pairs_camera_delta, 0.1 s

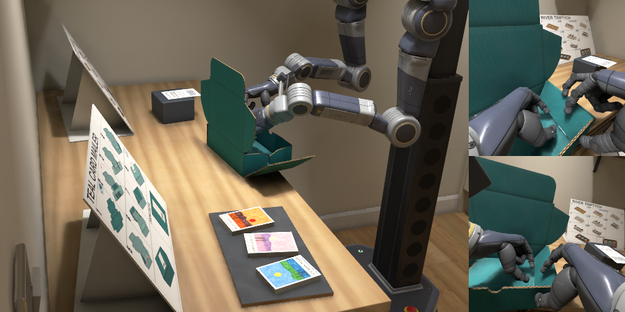R 42 -105 1714, -24 96 -11, -95 -26 -19, 54, tips 11 7 123, 21 57 126, 13 94 121, -10 40 65, -21 39 58. L 26 -60 1681, -16 50 85, 98 2 17, 14, tips 16 -27 124, 15 -68 125, 7 -43 74, -10 -40 66, -22 -39 59. Base. Camera 1544, 3 -90 -43

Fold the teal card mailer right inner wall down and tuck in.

R: position x=+4 y=+26 z=+9 rotation rx=+1.5 ry=+1.7 rz=-4.9 grip=-15 thumb thumb_x=+1 thumb_y=+1 thumb_z=+1 index index_x=+0 index_y=+0 index_z=+0 middle middle_x=-6 middle_y=-15 middle_z=+4 ring ring_x=+0 ring_y=+0 ring_z=+0 little little_x=+0 little_y=+0 little_z=+0 | L: position x=-4 y=+2 z=-1 rotation rx=+0.1 ry=+0.0 rz=-0.1 grip=-1 thumb thumb_x=+0 thumb_y=+0 thumb_z=+0 index index_x=+0 index_y=+0 index_z=+0 middle middle_x=+0 middle_y=-1 middle_z=+0 ring ring_x=+0 ring_y=+0 ring_z=+0 little little_x=+0 little_y=+0 little_z=-1 | base forward=+0 left=+0 turn_left=+0.0
